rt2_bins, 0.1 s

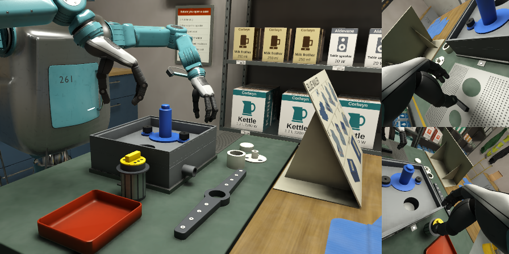R 456 -161 215, 0 0 -100, 86 51 0, 49, tips 15 15 125, 24 79 125, 6 79 125. L 459 263 89, 0 0 -100, -91 42 0, 46, tips 15 -18 125, 24 -80 126, 6 -79 126. Base. Camera 932 -725 348, -45 85 -26, 88 47 3

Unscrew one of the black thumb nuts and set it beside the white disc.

0 128 128 128 128 128 128 125 128 128 128 128 128 128 128 128 128 130 121 134 128 127 114 149 128 126 128 128 128 128 128 129 128 128 128 128
